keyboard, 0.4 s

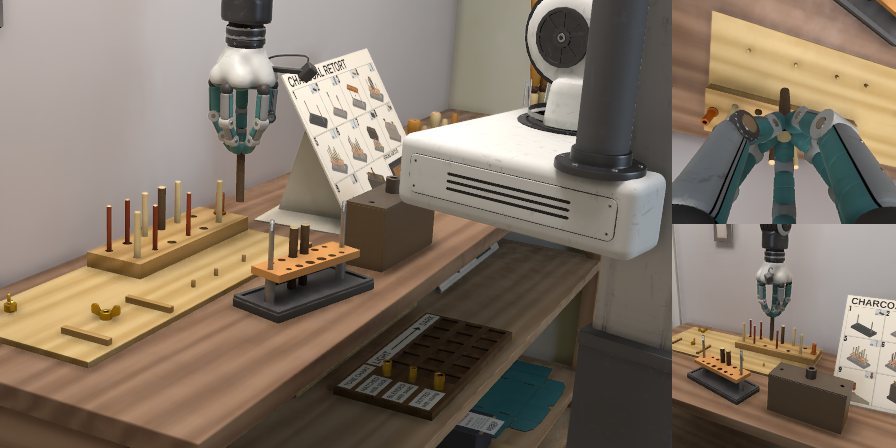R -123 387 1678, 0 100 1, -90 0 -43, 8, tips 0 -10 148, 11 -3 147, 7 10 147, -7 10 148, -12 -4 147. Base. Camera 580, 2 29 96, 100 -6 0

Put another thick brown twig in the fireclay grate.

> d51 r20 s73 q34 x8
